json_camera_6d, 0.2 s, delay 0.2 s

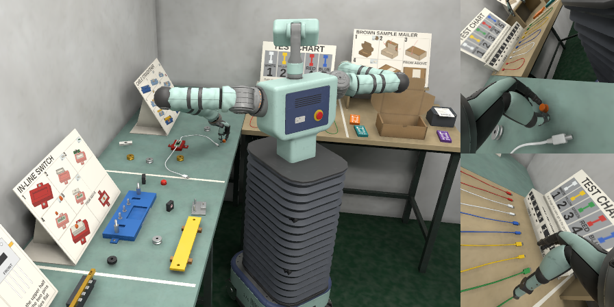R 505 -298 2384, -3 89 46, -52 -41 75, 81, tips 13 -10 103, 18 89 104, 3 90 105. L -31 -69 2176, -3 88 47, -63 34 -69, 12, tips 12 -22 105, 13 -56 106, 6 -37 62. Base. Camera 970, 3 -88 -47
{"right": {"position": [0.505, -0.298, 2.384], "rotation": [-0.854, 0.220, -0.471, -0.519, -0.410, 0.750], "gripper": 0.081, "thumb": [0.013, -0.010, 0.103], "index": [0.018, 0.089, 0.104], "middle": [0.003, 0.090, 0.105]}, "left": {"position": [-0.031, -0.069, 2.176], "rotation": [0.773, 0.318, -0.549, -0.633, 0.342, -0.694], "gripper": 0.012, "thumb": [0.012, -0.022, 0.105], "index": [0.013, -0.056, 0.106], "middle": [0.006, -0.037, 0.062]}, "base": [0.000, 0.000, 0.000]}

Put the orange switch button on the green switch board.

{"right": {"position": [0.505, -0.298, 2.384], "rotation": [-0.855, 0.221, -0.470, -0.519, -0.410, 0.750], "gripper": 0.081, "thumb": [0.013, -0.010, 0.103], "index": [0.018, 0.089, 0.104], "middle": [0.003, 0.090, 0.105]}, "left": {"position": [-0.031, -0.068, 2.176], "rotation": [0.773, 0.318, -0.549, -0.634, 0.341, -0.694], "gripper": 0.002, "thumb": [0.013, -0.029, 0.105], "index": [0.014, -0.048, 0.106], "middle": [0.006, -0.037, 0.062]}, "base": [0.000, 0.000, -0.001]}
